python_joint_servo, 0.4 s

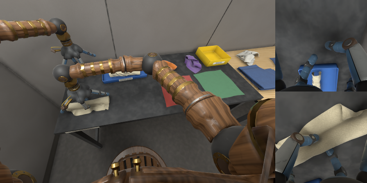R joints -6 78 -88 91 77 -92 79, 513 261 23, 0 0 -100, 96 29 0, 30, tips 0 -21 180, 146 0 157, -1 28 181, -146 0 158. L joints 40 105 -112 78 -70 73 76, 804 311 106, 0 0 -100, 72 69 0, 36, tips 0 28 179, 146 0 158, 0 -28 179, -144 0 159. Torso joints 268. Base. Head -10 54. Camera 110 -9 653, 57 -10 -81, -17 -99 0
right.servo_j([-0.100, 1.353, -1.531, 1.587, 1.348, -1.611, 1.386])
right.gripper.move(0.030)
right.move_thumb(0.000, -0.021, 0.180)
right.move_index(0.146, 0.000, 0.157)
right.move_middle(-0.001, 0.028, 0.181)
right.move_ring(-0.146, 0.000, 0.158)
left.servo_j([0.693, 1.839, -1.947, 1.362, -1.222, 1.271, 1.328])
left.gripper.move(0.036)
left.move_thumb(0.000, 0.028, 0.179)
left.move_index(0.146, 0.000, 0.158)
left.move_middle(0.000, -0.028, 0.179)
left.move_ring(-0.144, 0.000, 0.159)
torso.move(0.268)
base.move(0.000, 0.000, 0.000)
head.move(-0.172, 0.942)

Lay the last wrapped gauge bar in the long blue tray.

right.servo_j([-0.100, 1.352, -1.531, 1.586, 1.348, -1.610, 1.385])
right.gripper.move(0.013)
right.move_thumb(0.000, 0.009, 0.161)
right.move_index(0.136, 0.000, 0.165)
right.move_middle(0.000, -0.015, 0.153)
right.move_ring(-0.135, 0.000, 0.166)
left.move_thumb(0.000, 0.028, 0.178)
left.move_ring(-0.146, 0.000, 0.158)
